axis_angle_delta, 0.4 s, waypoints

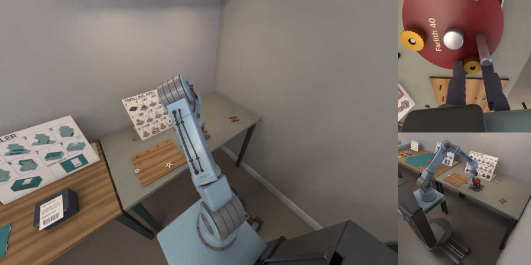R 549 -240 916, 0 0 -100, -98 -21 0, 19. Base. Camera 5 135 1512, 57 -44 -70, -61 -79 0

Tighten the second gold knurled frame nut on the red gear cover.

position: -0.3 -0.8 -0.1; rotation: 0.00 0.00 -1.00 52.2; gripper: 0.9
base: 0.0 0.0 0.0
